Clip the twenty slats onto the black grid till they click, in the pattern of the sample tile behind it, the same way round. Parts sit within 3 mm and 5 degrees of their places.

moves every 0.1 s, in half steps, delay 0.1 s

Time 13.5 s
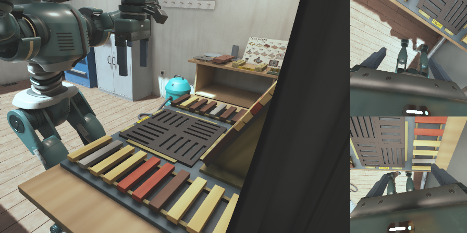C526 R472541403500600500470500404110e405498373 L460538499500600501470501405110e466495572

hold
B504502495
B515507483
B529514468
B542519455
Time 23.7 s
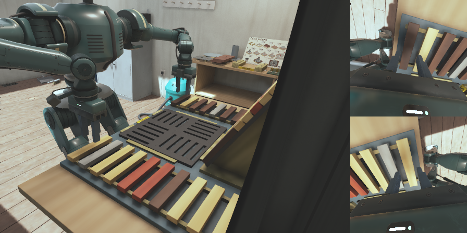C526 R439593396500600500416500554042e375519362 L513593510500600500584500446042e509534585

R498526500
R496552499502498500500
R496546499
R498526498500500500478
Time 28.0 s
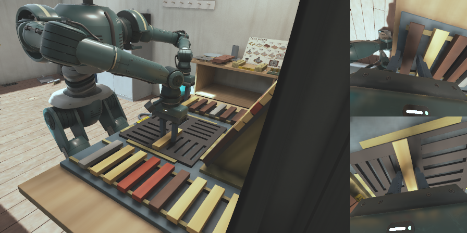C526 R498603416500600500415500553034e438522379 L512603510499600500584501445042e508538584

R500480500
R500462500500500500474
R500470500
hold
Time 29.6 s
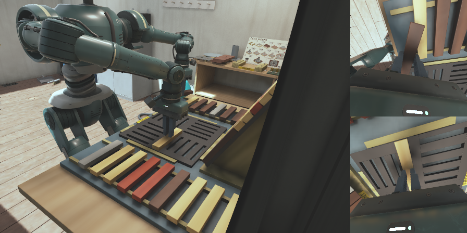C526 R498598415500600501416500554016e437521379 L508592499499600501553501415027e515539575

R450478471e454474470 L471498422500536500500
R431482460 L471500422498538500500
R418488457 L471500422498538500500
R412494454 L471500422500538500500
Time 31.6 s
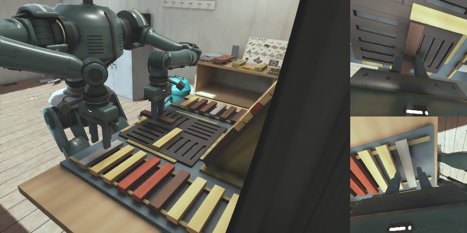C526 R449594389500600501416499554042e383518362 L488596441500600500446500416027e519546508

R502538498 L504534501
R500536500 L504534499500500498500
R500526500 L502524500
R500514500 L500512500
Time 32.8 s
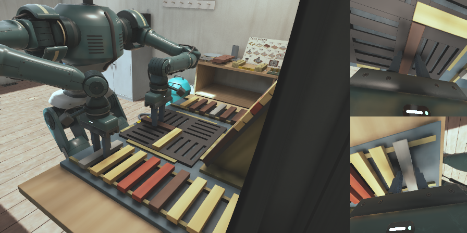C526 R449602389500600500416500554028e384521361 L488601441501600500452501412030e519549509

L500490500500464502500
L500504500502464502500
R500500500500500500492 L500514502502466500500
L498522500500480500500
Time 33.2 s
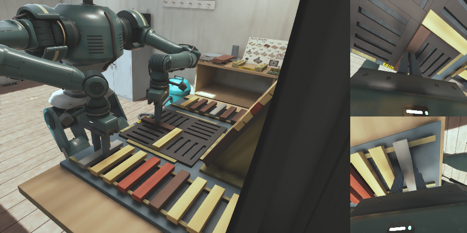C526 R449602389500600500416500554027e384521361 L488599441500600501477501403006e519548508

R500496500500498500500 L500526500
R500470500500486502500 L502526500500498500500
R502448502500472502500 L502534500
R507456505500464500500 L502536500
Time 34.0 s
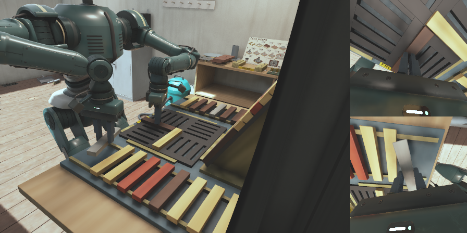C526 R452593393500600500402500520027e386517361 L488601441500600501484501401006e518550508

R533492545500464500500 L516460530500470500500
R533498545500462500500 L531476553500464500500
R535498544500462500500 L543484573500462500500
R535498544500462500500 L549490586500462500500
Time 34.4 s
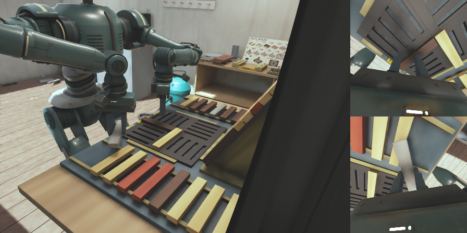C526 R460591402500600501400500492027e398515362 L493593449500600501506501400037e521547515

R535500544500462498500 L552496592500462500500
R535500542500464498500e554492516 L553500594500462500500
R533500543500464500500e557490520 L553500594500462500500
R533500545500462500500 L553500594500462500500
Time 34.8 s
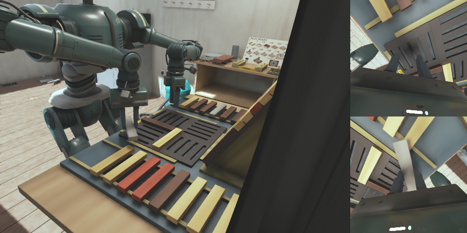C526 R467591412500600500407500464027e410513365 L504592470500600500535500406042e524546538

R535502544502462500500 L552500592502462500500
R535506544502462500500 L552502592502462502500
R533508543500464498500 L552504590500462502500
R530510537500464498500 L546506581500464500500
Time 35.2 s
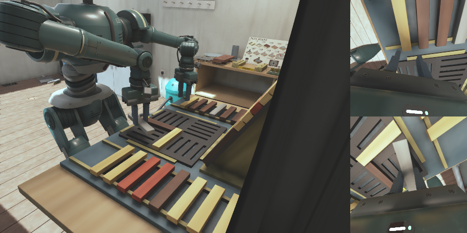C526 R475592422500600501421500439027e422514370 L515592490499600500561501420042e520543562

R524514530500462500500 L537508564500464500500
R516520519500462500500 L524510542500462500500
R508520511500466500500 L515510526502464500500
R503512506500480500500 L506506511502478500500
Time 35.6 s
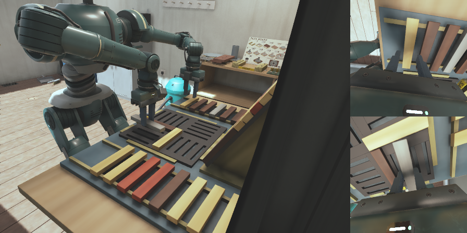C526 R479595427500600501441500419027e431516374 L522594503499600500580501440042e514539576

hold
R500500500500498500500 L500500500
L500500500
hold
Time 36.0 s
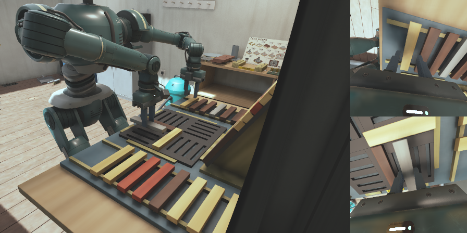C526 R479596428500600501447500415027e432517375 L523595503499600501584501446042e513539577

R500502500 L500504500
R500516500 L500520500
R502528498 L500538500
R502528498 L502538502500498498500
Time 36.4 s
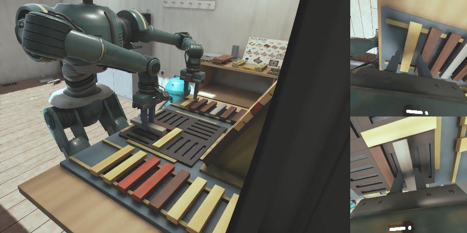C526 R479599428500600501447500416027e432518375 L523598503499600501584501445042e513540577

R500520498 L500526500
R500512500 L500514500500500500500
R498508500500500500510
R500504500500500500507
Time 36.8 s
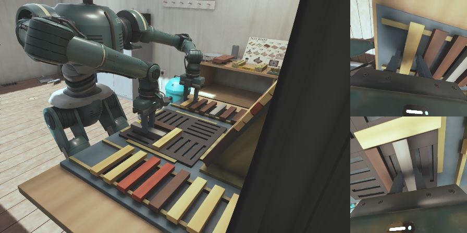C526 R480603428500600501446501416027e432520375 L523603503500600501584501446042e513542577

hold
R500500500
R500496500500502500500 L500500500500500500478
R500480500500516500500e498482500
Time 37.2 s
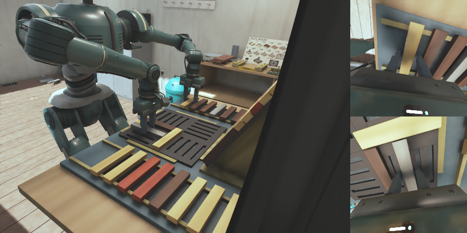C526 R479603428500600501446501416034e432521375 L523603503500600501584501446042e513542577

R500464500500528500474
R500470500500534500500
R500488500500536500500
R500504500500536500500
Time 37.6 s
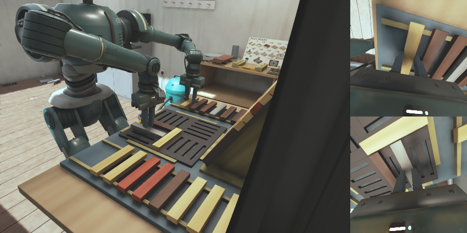C526 R480597428500600501430501429012e432517375 L523603503500600501584501446027e513542577

R500514500500534500500 L500500500500500500492
R500522500500520500500
R498526500 L500496500
R500528500 L500472500
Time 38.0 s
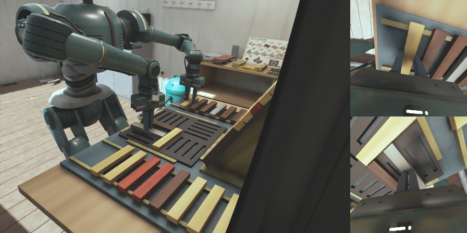C526 R480600428500600501417501444006e432519375 L523603503500600501584501446027e513542577

R500534500 L498448498
R498536498500500502500 L495458493
R498530498 L491480487
R498504498 L481488475
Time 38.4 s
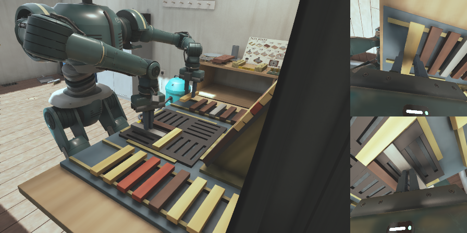C526 R480600428500600500417500444007e433519375 L521595503500600500584500446027e513539577

R498478498502502500535 L471486467
R496462491500516500500 L462486462
R490464480500530500500e475472486 L458488461
R483476463500538500500 L460494459
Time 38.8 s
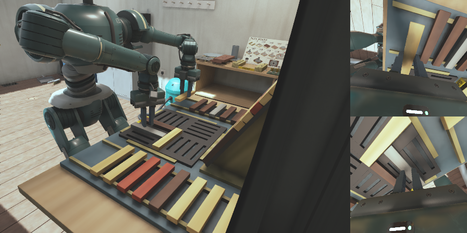C526 R479596426500600500413500451021e431517374 L515592496500600501584500446027e517541571

R477484445500538500500 L460498459
R471490436500538500500 L460498459
R469494433500538500500 L460498461
R470498430500538500500 L460500461
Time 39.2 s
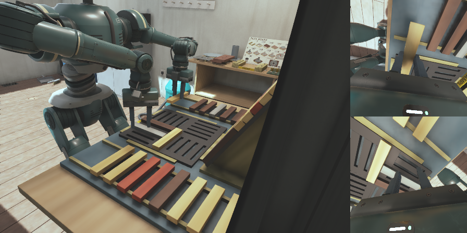C526 R474592414500600501402500478042e420514369 L506591487500600501584500446027e520545561

R470500430500538500500 L460502461
R471500432500538500500 L460504461
R471500432500538500500e440498487 L460506459
R470502430500538502500 L460508459
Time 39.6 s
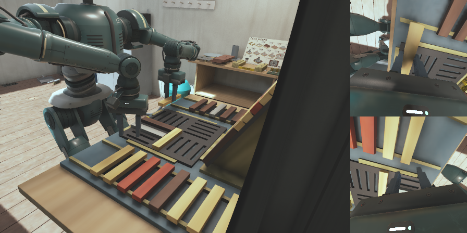C526 R467592399500600501400500507042e406515364 L497592478500600501584500446027e522548549

R471504432500538502500 L460512461
R473506442498538500500 L465516466
R479506453498538500500 L472518473
R486506468500538500500 L482516481
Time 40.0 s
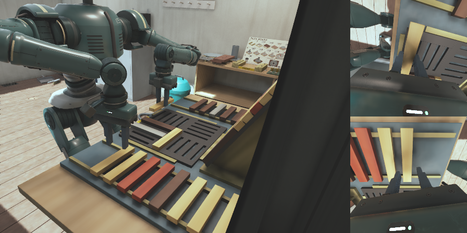C526 R461593386500600501406500535042e394516362 L489595470500600501584500446027e522552536

R492508481500534500500 L490512490
R497504493498522500500 L495506495
R500500498
R500500500500500500500
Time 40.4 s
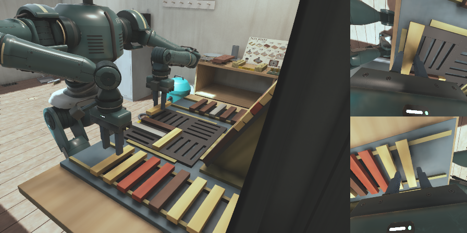C526 R460594382500600500416500554042e391517361 L487597468500600500584500446027e522554533

hold
R500504500 L500502500
R502516500 L500516502500502500500
R502530500 L500530502
R500532500 L500528502
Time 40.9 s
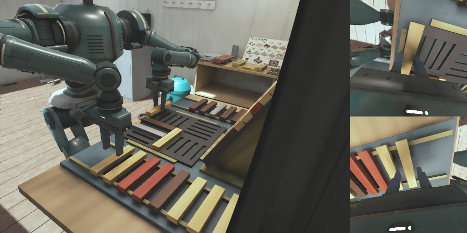C526 R460596382500600500416500554042e391518361 L487598468500600500584500445027e521555533

R500524500 L500520500
R500514502 L500512500
R500506502 L500508500502500500510
L502504500502500500507
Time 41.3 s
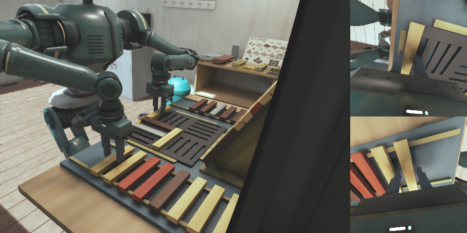C526 R460601382500600501416500554042e392520361 L487603468500600500584500445027e521556534

hold
hold
R500500500500500500478 L498496500
L498478500
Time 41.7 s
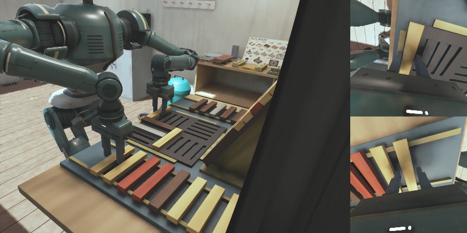C526 R460601382500600501416500554042e392520361 L488603468500600501584501445034e521557534

L500464500500500500474
L500472500
hold
R500500500500500500492 L500504500
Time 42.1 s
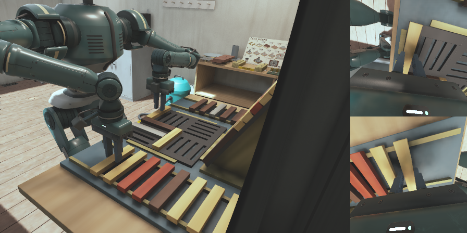C526 R460601382500600501416500554027e392520361 L487598468500600501584501445016e521554533

L500512500
L500520500
R500494500 L500526500
R500470500e494480501 L500528500
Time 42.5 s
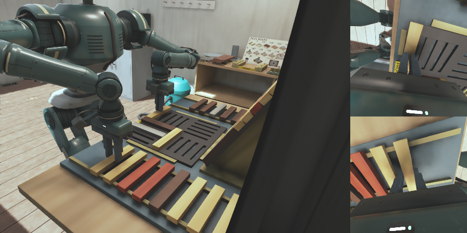C526 R460601382500600501416500554027e392520361 L487600468500600501584501445006e521555533

R502450500 L502534500
R511460506 L500536502
R525480512 L500532502
R543490522 L500506502
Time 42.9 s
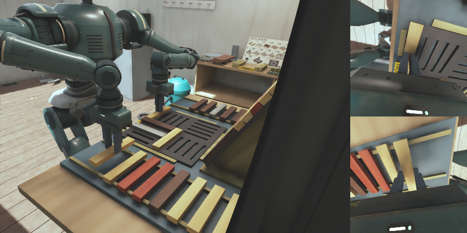C526 R460593383500600500416500554027e392516362 L487601468500600500584500445006e521556534

R555490534 L503478504500498500536
R563490541 L518462511
R566492544 L535462522500500500500
R568498544 L560474537
